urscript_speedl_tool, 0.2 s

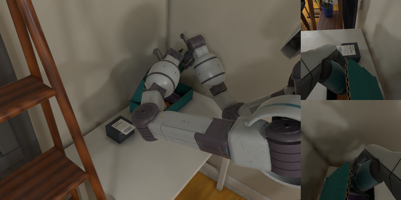R 188 774 1440, -54 82 17, 67 31 67, 0, tips 22 51 153, 30 69 154, 6 74 153. L -28 784 1184, -25 83 50, 52 -32 79, 0, tips 22 -47 152, 30 -66 154, 6 -68 153. Base. Camera 999, -1 58 81, 100 1 0

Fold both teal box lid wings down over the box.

speedl(in_tool([-0.038, 0.014, 0.007, 0.07, 0.23, -0.08]), a=5) # right
rq_move(254) # right
set_thumb([0.000, 0.000, 0.000]) # right
set_index([0.000, 0.000, 0.000]) # right
set_middle([0.000, 0.000, 0.000]) # right
speedl(in_tool([-0.043, -0.014, 0.014, -0.06, 0.19, 0.06]), a=5) # left
rq_move(254) # left
set_thumb([0.000, 0.000, 0.000]) # left
set_index([0.000, 0.000, 0.000]) # left
set_middle([0.000, 0.000, 0.000]) # left
set_base([0.000, 0.000, 0.00])
